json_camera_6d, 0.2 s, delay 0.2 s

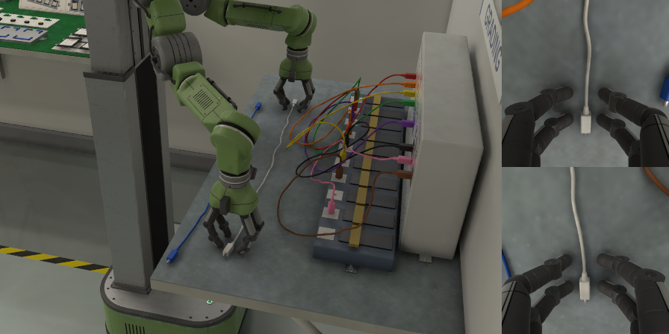R -36 152 1223, -3 84 55, 92 24 -32, 27, tips 19 -22 147, 18 21 147, -18 22 146, -18 -22 147. L 126 -185 1738, -2 83 56, -97 -16 20, 28, tips 18 22 147, 18 -22 147, -18 -22 147, -18 22 147. Base. Camera 816, 2 -83 -55
{"right": {"position": [-0.036, 0.152, 1.223], "rotation": [0.398, -0.493, 0.774, 0.917, 0.240, -0.319], "gripper": 0.027, "thumb": [0.019, -0.022, 0.147], "index": [0.018, 0.021, 0.147], "middle": [-0.018, 0.022, 0.146], "ring": [-0.018, -0.022, 0.147]}, "left": {"position": [0.126, -0.185, 1.738], "rotation": [-0.249, 0.535, -0.807, -0.968, -0.156, 0.195], "gripper": 0.028, "thumb": [0.018, 0.022, 0.147], "index": [0.018, -0.022, 0.147], "middle": [-0.018, -0.022, 0.147], "ring": [-0.018, 0.022, 0.147]}, "base": [0.000, 0.000, 0.000]}

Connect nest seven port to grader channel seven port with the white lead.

{"right": {"position": [-0.037, 0.152, 1.225], "rotation": [0.398, -0.492, 0.774, 0.917, 0.240, -0.318], "gripper": 0.024, "thumb": [0.019, -0.019, 0.147], "index": [0.018, 0.020, 0.146], "middle": [-0.018, 0.020, 0.146], "ring": [-0.018, -0.019, 0.147]}, "left": {"position": [0.125, -0.184, 1.739], "rotation": [-0.249, 0.535, -0.808, -0.968, -0.155, 0.195], "gripper": 0.024, "thumb": [0.018, 0.019, 0.147], "index": [0.018, -0.019, 0.147], "middle": [-0.018, -0.019, 0.147], "ring": [-0.018, 0.019, 0.147]}, "base": [0.000, 0.000, 0.000]}
